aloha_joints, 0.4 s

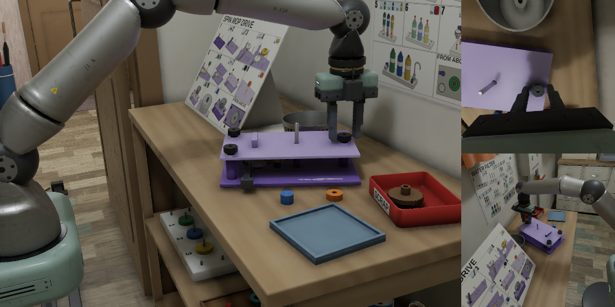R joints 2 43 -16 63 11 76 86, 669 -115 882, 0 0 -100, 98 -22 0, 38. Torso joints 354. Base. Camera 128 -935 1214, 32 88 -35, 93 -36 -5
[0.038, 0.748, -0.272, 1.095, 0.190, 1.324, 1.505, 0.35, 0.354, 0.000, 0.000, 0.000]

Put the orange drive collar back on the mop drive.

[0.083, 0.703, -0.224, 1.073, 0.147, 1.378, 1.243, 0.42, 0.354, 0.000, 0.000, 0.000]
